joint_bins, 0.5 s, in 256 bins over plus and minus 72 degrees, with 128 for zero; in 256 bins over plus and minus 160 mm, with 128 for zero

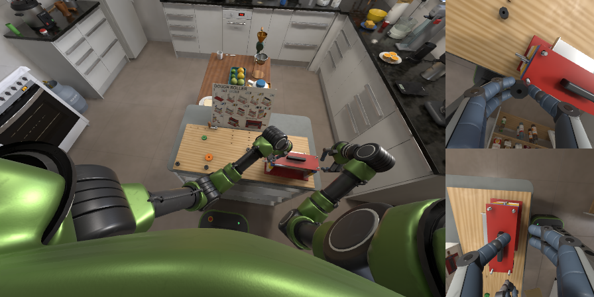R joints 39 4 124 29 -97 144, 429 -440 1163, 0 0 -100, -99 -14 0, 29, tips 0 -24 145, 12 23 146, -12 23 146. L joints -47 22 89 16 -74 156, 454 -217 1109, 0 0 -100, 32 -95 0, 19, tips 0 19 145, 12 -16 146, -12 -18 147. Torso joints 839. Base. Head 8 62. Camera 97 6 1825, 46 6 -88, 13 -99 0

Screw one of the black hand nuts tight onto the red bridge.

128 128 128 128 128 128 59 128 128 128 128 128 128 128 128 128 126 128 124 128 131 128 9 128 128 128 128 128 128 128 128 128 128 128 128 128 128 128
